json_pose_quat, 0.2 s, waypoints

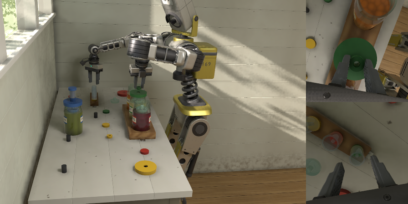R 491 -423 112, 0 0 -100, 72 -69 0, 50. L 263 -1 216, 3 -26 -96, -99 -11 0, 27. Base. Camera 518 1670 750, -19 -92 -34, -98 18 5
{"right": {"position": [0.491, -0.423, 0.112], "rotation": [0.001, -0.919, -0.393, -0.002], "gripper": 0.050}, "left": {"position": [0.263, -0.001, 0.216], "rotation": [0.089, 0.738, -0.661, 0.099], "gripper": 0.027}, "base": [0.000, 0.000, 0.000]}

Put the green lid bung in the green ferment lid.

{"right": {"position": [0.491, -0.423, 0.070]}, "left": {"position": [0.265, -0.002, 0.184], "rotation": [0.088, 0.741, -0.659, 0.098], "gripper": 0.000}}
